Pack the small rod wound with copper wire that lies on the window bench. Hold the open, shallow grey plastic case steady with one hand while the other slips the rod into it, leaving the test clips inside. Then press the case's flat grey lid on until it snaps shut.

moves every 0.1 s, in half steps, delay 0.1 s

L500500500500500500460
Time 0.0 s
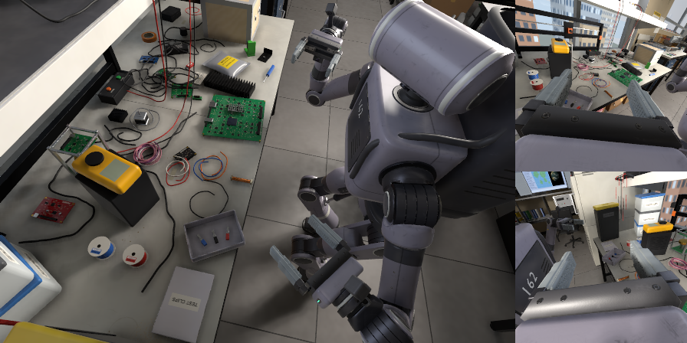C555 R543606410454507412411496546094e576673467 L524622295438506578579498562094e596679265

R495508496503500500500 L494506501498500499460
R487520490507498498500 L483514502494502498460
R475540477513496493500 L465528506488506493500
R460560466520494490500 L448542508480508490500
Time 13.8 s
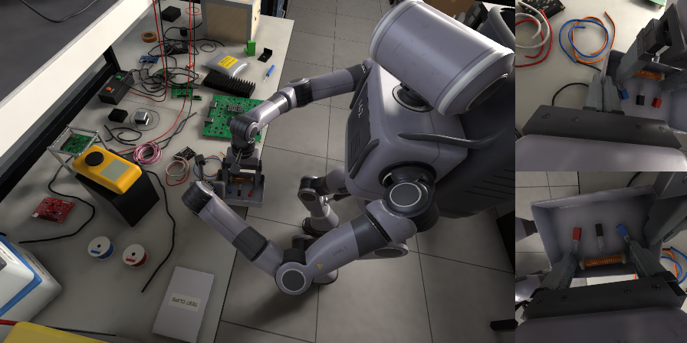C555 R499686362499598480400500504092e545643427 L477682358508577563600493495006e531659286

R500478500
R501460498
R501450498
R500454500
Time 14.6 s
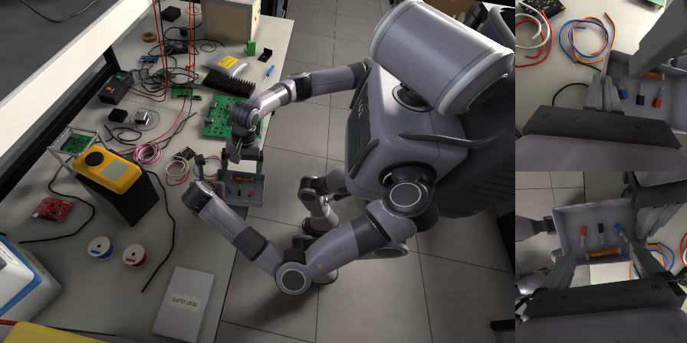C555 R499674362499598480400500504092e543637427 L477682358508577563600493495006e531659286

hold
R503500502500500500478
R511496511 L494498488500498500500
R524494521 L487500474500496500500
R542488541 L477500451501494498500
R559482554 L468500434501492498500
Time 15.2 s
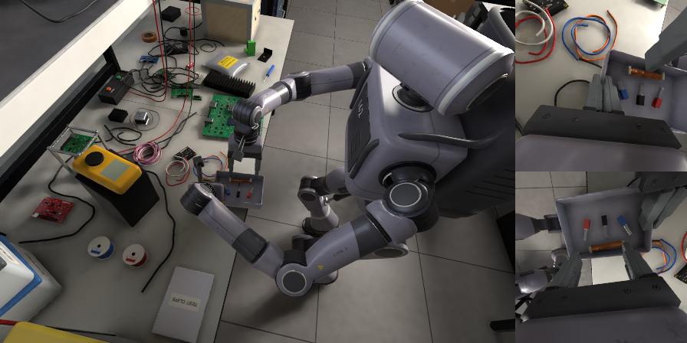C555 R501673364499598480400500504070e543638431 L476682355507577563600493497006e532659284

R569478564502500501500e509500591 L463498425500490500500
R574478568e512482598 L462500422500490500500
R577478571e516468599 L459500419500490500500
R578478569e522476589 L459500419501490498500
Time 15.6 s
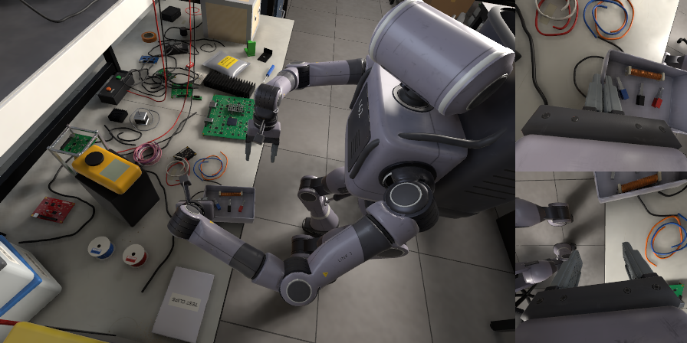C555 R515669377498598480400498504070e545639449 L468682340503577564600493503006e532656279

R576478568e528480583 L461502421501490498500
R570480566e532476579 L461504423500490500500
R559484554e529478561 L469508435500492500500
R545488540 L477514454500494500500
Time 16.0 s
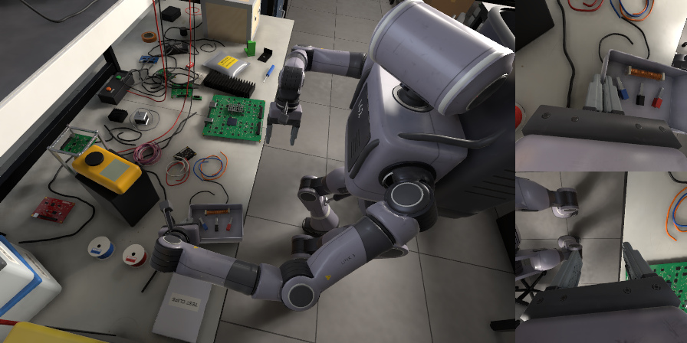C555 R531664392498598480400498504070e551633468 L460683323499576565599492510006e531651277

R525492523 L487524474
L495526491
R502500501 L500522497
R500500500501500498500 L500516500500500500513
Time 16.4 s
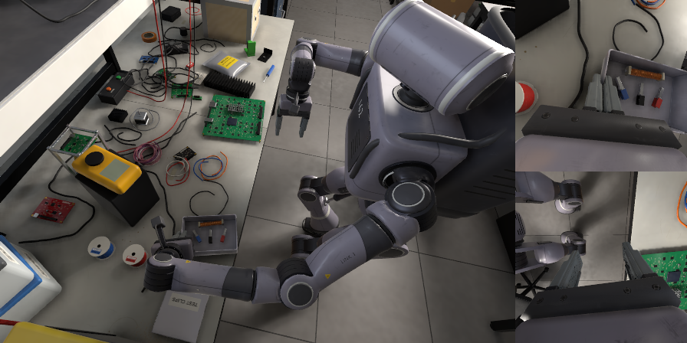C555 R537662397498598480400499504070e555632474 L457687316497576565599493513006e530650277

hold
hold
hold
hold
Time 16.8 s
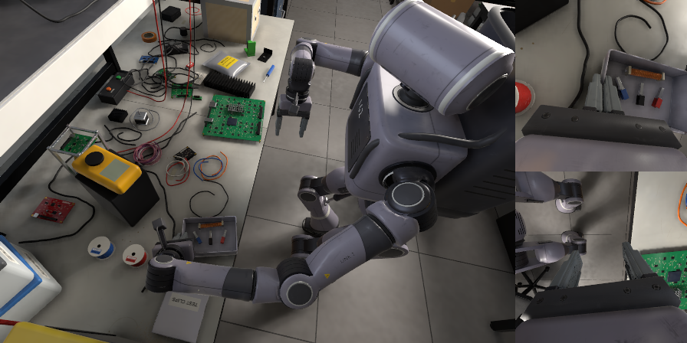C555 R537662397499598481400500504070e555632474 L456689316497576565599493513006e530651278

hold
L500498500
L500486500
L500472500500498500531
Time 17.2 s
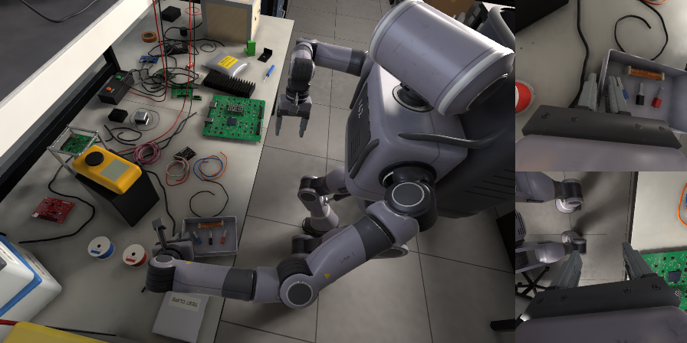C555 R537662397499598481400500504070e554632474 L457689316497576565599493513019e530651278

L501456496499496502500
L501450488497492500500
L502460478496482499500
L503478467494474498500
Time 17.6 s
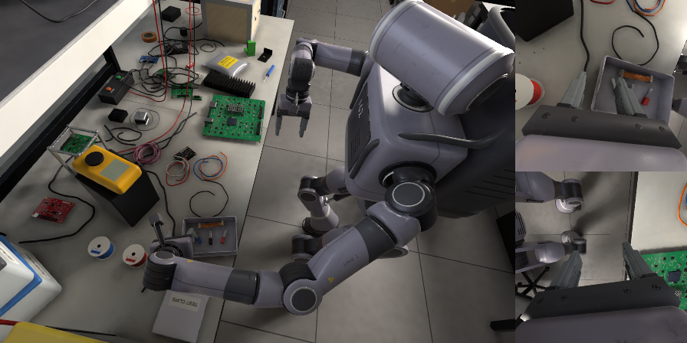C555 R537662397499598481400500504070e554632474 L457680314494577564598493518050e531649274

L503492457494468498500
L503498454494464498500e534510463
L503500454492464497500
L504502452491464498500
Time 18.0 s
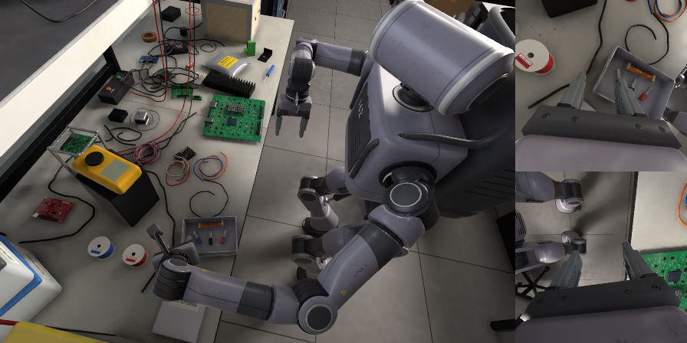C555 R537662397499598481400500504070e555632474 L458678305480580556591493542050e537649266

L504500452491464498500
L504500452491464498500
L504500452493462499500
L506502451493462499500
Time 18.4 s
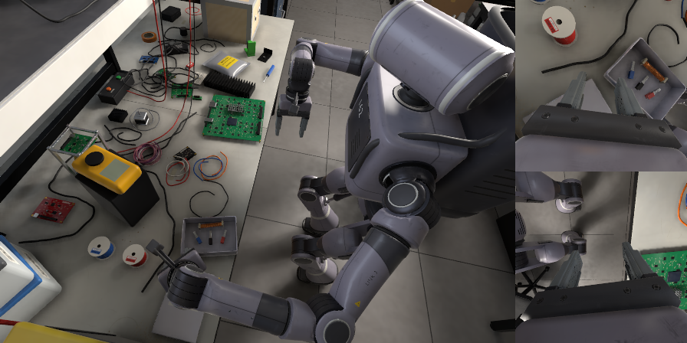C555 R537662397499598481400500504070e555632474 L458678295467584544576495565050e545649259

L506502451491464498500
L506502451492466497500
L504508452494470498500
L502518456494476498500
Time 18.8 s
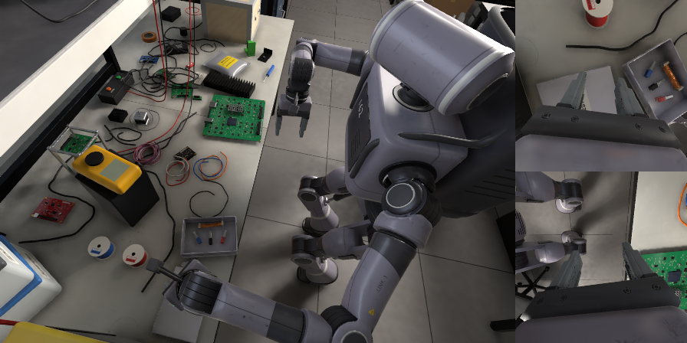C555 R537662397499598481400500504070e555632474 L460678284459586529556498583050e551646253

L499532459496486499500
L497540465498494499500
L497536475500498500500
L497524485
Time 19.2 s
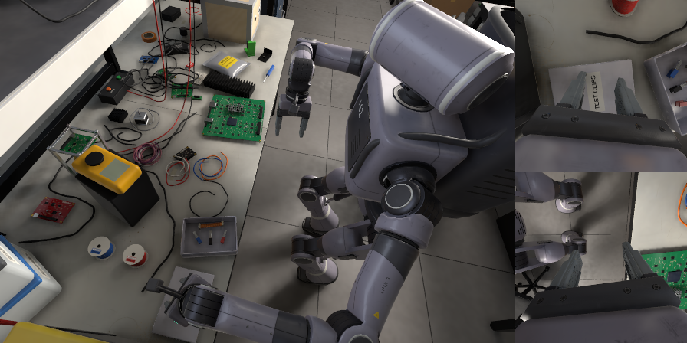C555 R537662397499598481400500504070e555632474 L459685276457587523547500588050e554646251

L499512494
L498504499
hold
hold
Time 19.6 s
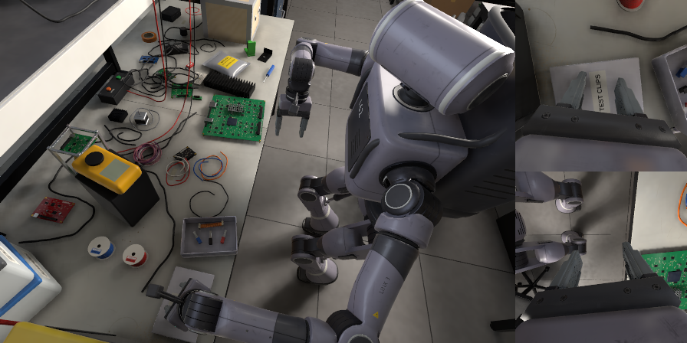C555 R537662397499598481400500504070e555632474 L459688275457587524547500588050e554647251

hold
L502504501
L500510500
L500512500
L502512501
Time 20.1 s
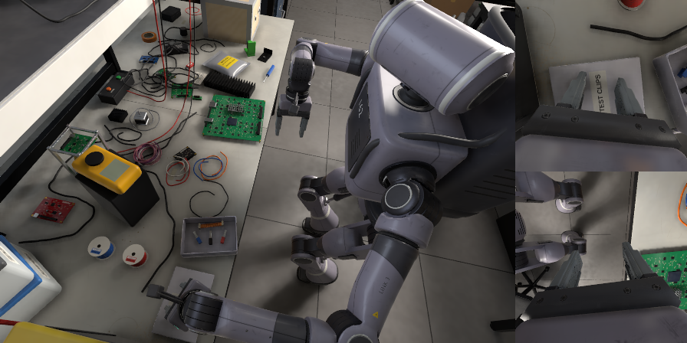C555 R537662397499598481400500504070e555632474 L459689275456587524547500588050e554647251

L507510498
L514510496
L529510492
L544508489
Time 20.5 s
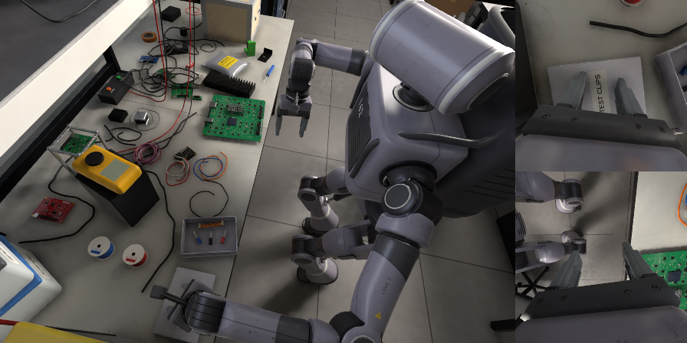C555 R537662397499598481400500504070e555632474 L461690275456586524547500588050e555647250

L556508488
L560508489
L558506487
L556506488
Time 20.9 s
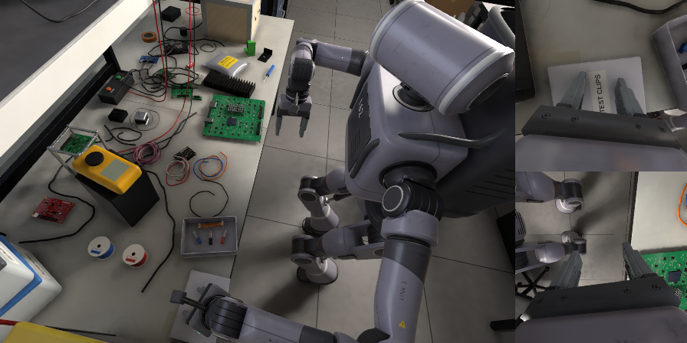C555 R537662397499598481400500504070e555632474 L473690272456586524547500588050e567636241

L543506491
L529506495
L515506497
hold
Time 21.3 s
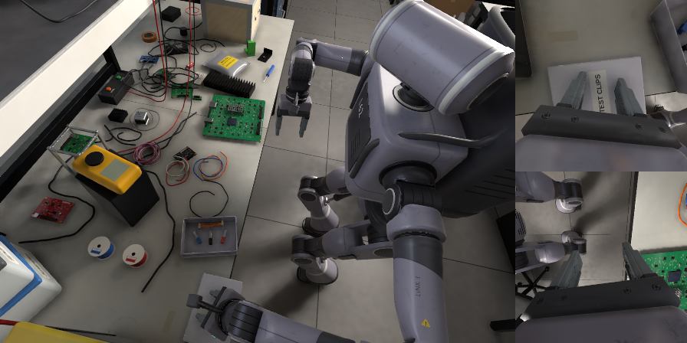C555 R537662397499598481400500504070e555632474 L479690271456587524548500588050e570622238

hold
L508496499
L510486500501498498486
L511474506507498501500
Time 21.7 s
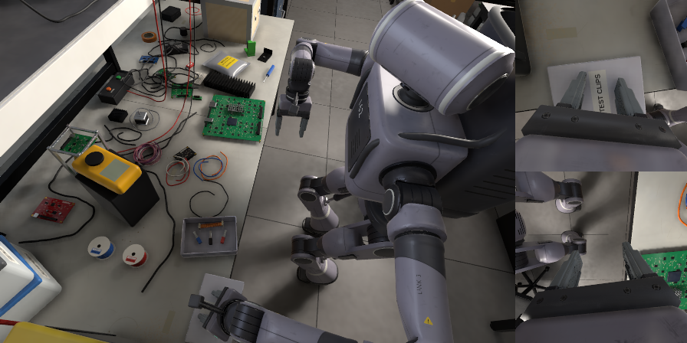C555 R537662397499598481400500504070e555632474 L480689270456587524547500588050e570618238

L516472512514496501500
L520480520523494503500
L519490528532492505500
L516496531535490504500
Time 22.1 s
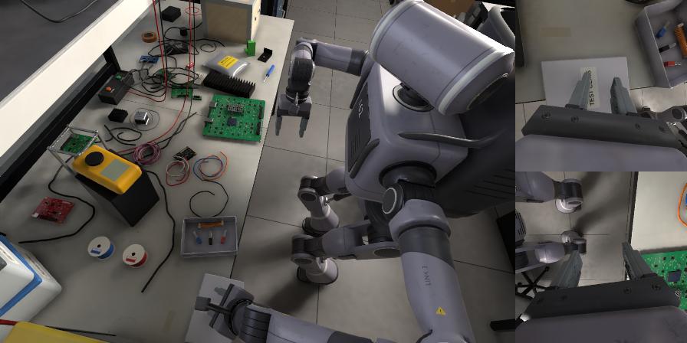C555 R537662397499598481400500504070e555632474 L484684274454582533544489589036e571607239

L516496531535492504500
L518496532536492506500
L517496534536490506500
L517496534536490506500
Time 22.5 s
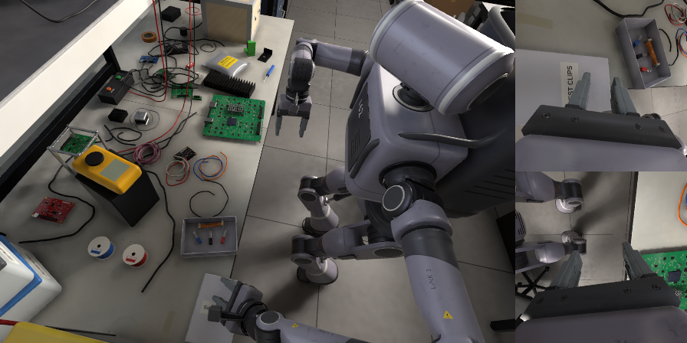C555 R537662397499598481400500504070e555632474 L487683280448569550539467586036e575607238

L518496532538492504500
L519496530538492504500
L520496533536490506500
L519496530536490506500
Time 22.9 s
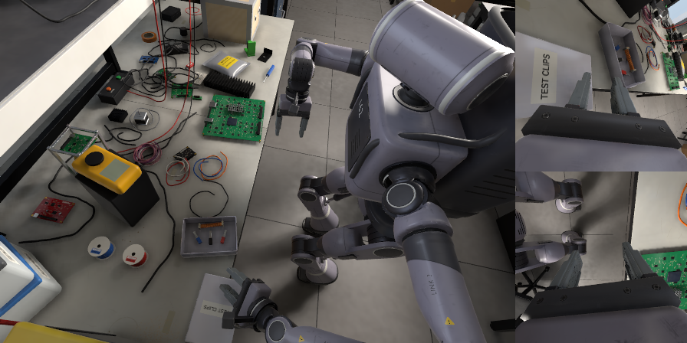C555 R537662397499598481400500504070e555632474 L491683287442552563535446577036e579611237

L518496529536492506500
L516494528536492506500
L517494526536490506500
L519494525536490506500
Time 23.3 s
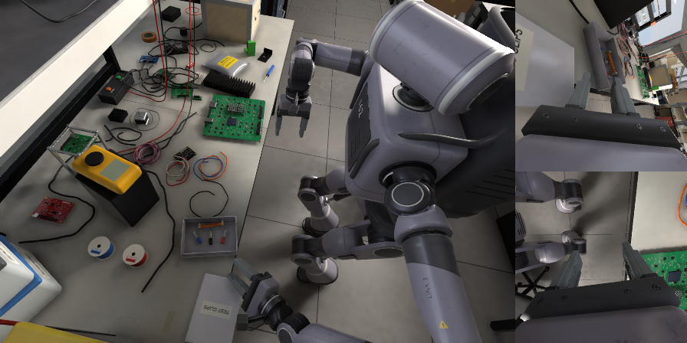C555 R537662397499598481400500504070e555632474 L496681294435528570533427560036e580616236

L517494526535490504500
L517494526535490504500
L519494525538490504500
L518496522536490506500
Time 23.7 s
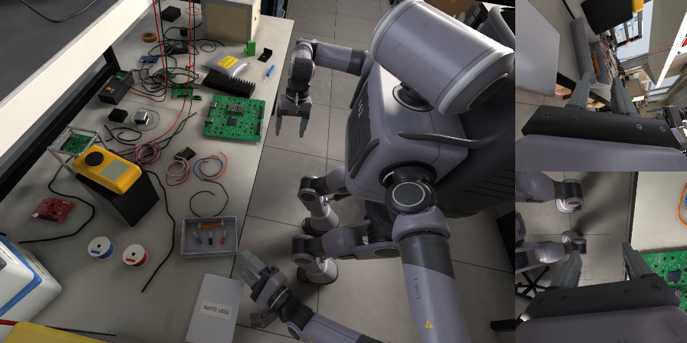C555 R537662397499598481400500504070e555632474 L499680299430510571532416543036e578619237

L517496521535490504500
L514500514529484502500
L509504505526478500500
L505508494520472498500
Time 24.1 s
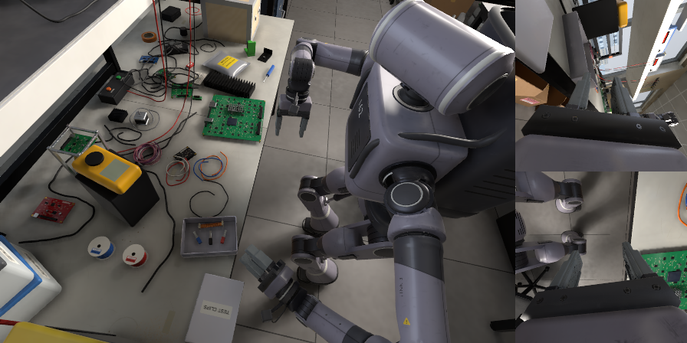C555 R537662397499598481400500504070e555632474 L503680303423492563531408526036e572624238

L500512484515468494500
L500514480512466494500
L500516480512466494500
L502514478513466493500
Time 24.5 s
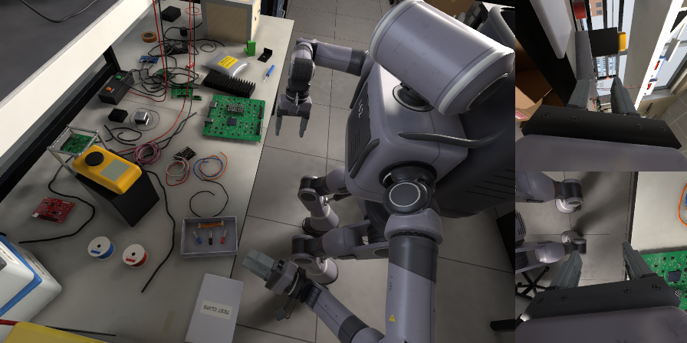C555 R537662397499598481400500504070e555632474 L503683299409488539521404520036e567630240

L502514478513466493500
L503516480513466493500
L503516480512464494500
L503514480512464494500e475528516
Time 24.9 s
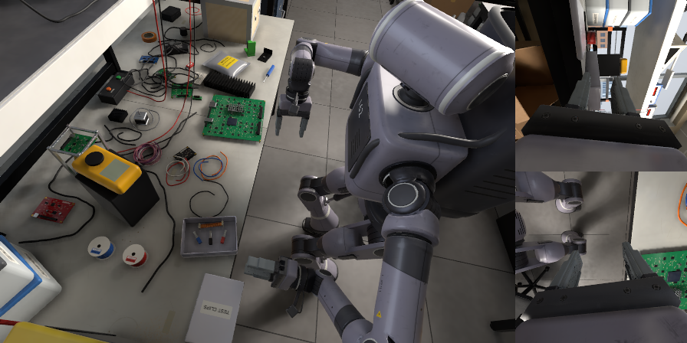C555 R537662397499598481400500504070e555632474 L504686295402490516512402515036e565634241

L503514480513466493500e474526517
L503516480513466493500
L506516479513466493500
L505516481512466494500
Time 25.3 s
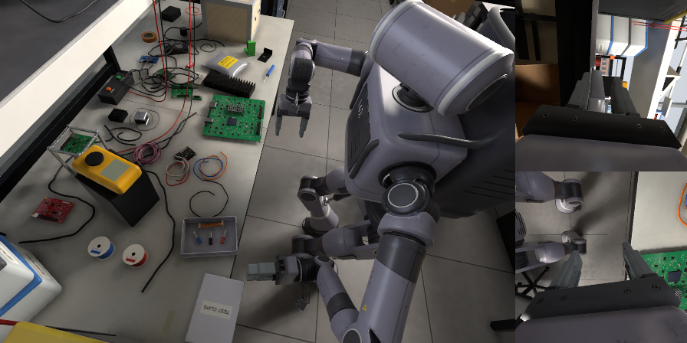C555 R537662397499598481400500504070e554632474 L504689291401495490504400508036e560640245

L505514481511468493500
L504510485508476496500
L505508491505486497500
hold
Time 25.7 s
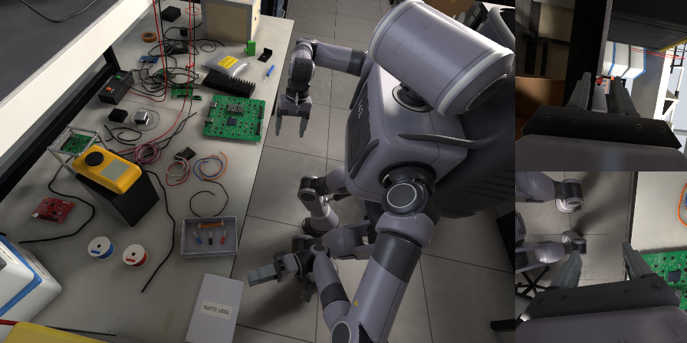C555 R537662397499598481400500504070e554632474 L505692287405500470500400501036e557645248

L500500500500498500500
hold
L500500500
hold
L494500498
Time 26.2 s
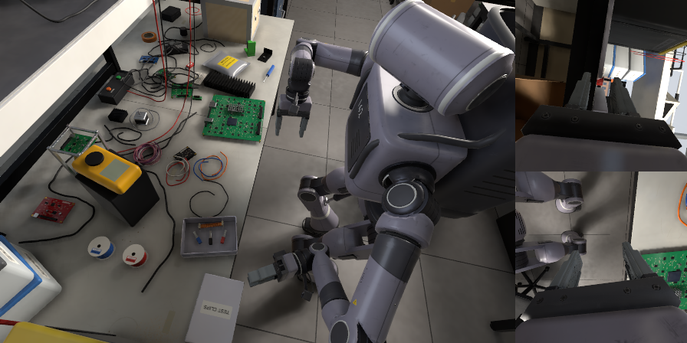C555 R537662397499598481400500504070e554632474 L506692287405501468499400501036e556646249

L488500496
L479500491
L472500491
L470500489
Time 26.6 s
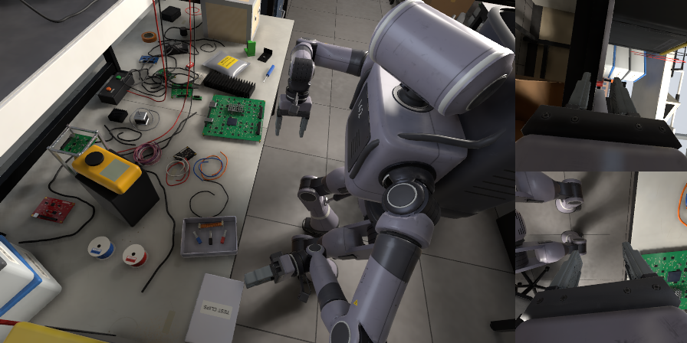C555 R537662397499598481400500504070e554632474 L502692285405501468499400501036e556645248

L472500491
L478500493
L484500495
hold
